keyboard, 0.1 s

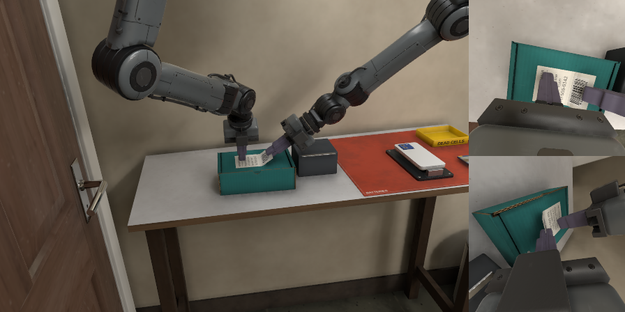R 74 472 1005, -82 57 -3, -57 -82 -3, 0. L -11 477 1011, -1 94 34, 100 0 4, 0. Base. Camera 565, -3 43 90, 100 7 0

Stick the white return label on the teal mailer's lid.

R> z13
